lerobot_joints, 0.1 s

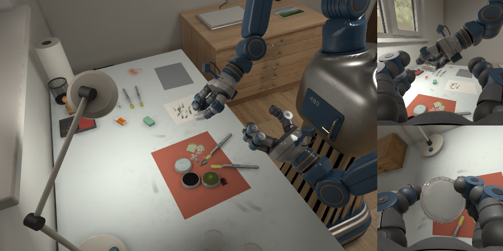R joints -3 47 10 108 14 -29 81, 628 -18 1042, 80 29 -53, 3 -90 -44, 47, tips 0 -35 115, 15 26 115, -16 44 118. L joints 39 61 19 95 74 79 -67, 529 126 1073, 33 -89 31, -94 -34 4, 74, tips 0 49 116, 15 -48 118, -15 -48 118. Torso joints 252. Camera 870 535 1557, -23 -68 -69, -93 37 -5
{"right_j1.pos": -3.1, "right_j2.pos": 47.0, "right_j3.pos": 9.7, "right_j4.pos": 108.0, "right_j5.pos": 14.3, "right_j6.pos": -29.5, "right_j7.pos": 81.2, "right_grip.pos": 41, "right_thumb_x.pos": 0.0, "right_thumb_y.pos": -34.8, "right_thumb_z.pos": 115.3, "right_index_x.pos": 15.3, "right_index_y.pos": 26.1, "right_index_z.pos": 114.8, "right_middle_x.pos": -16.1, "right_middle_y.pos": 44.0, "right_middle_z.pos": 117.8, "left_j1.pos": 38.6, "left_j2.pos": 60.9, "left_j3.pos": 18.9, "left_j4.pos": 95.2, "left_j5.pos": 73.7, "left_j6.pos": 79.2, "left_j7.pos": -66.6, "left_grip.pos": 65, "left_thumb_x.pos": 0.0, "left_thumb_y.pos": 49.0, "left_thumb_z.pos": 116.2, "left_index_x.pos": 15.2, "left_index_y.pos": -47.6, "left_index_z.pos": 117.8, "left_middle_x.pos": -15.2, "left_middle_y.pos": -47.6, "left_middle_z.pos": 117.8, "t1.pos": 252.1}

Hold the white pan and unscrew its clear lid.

{"right_j1.pos": 4.3, "right_j2.pos": 42.7, "right_j3.pos": 19.7, "right_j4.pos": 112.4, "right_j5.pos": 6.1, "right_j6.pos": -27.0, "right_j7.pos": 87.4, "right_grip.pos": 28, "right_thumb_x.pos": 0.0, "right_thumb_y.pos": -24.8, "right_thumb_z.pos": 112.6, "right_index_x.pos": 15.3, "right_index_y.pos": 26.0, "right_index_z.pos": 114.9, "right_middle_x.pos": -13.1, "right_middle_y.pos": 23.1, "right_middle_z.pos": 112.9, "left_j1.pos": 37.6, "left_j2.pos": 66.5, "left_j3.pos": 22.0, "left_j4.pos": 90.8, "left_j5.pos": 75.0, "left_j6.pos": 82.7, "left_j7.pos": -67.3, "left_grip.pos": 66, "left_thumb_x.pos": 0.0, "left_thumb_y.pos": 49.8, "left_thumb_z.pos": 116.1, "left_index_x.pos": 15.2, "left_index_y.pos": -48.3, "left_index_z.pos": 117.8, "left_middle_x.pos": -15.2, "left_middle_y.pos": -48.3, "left_middle_z.pos": 117.8, "t1.pos": 252.1}
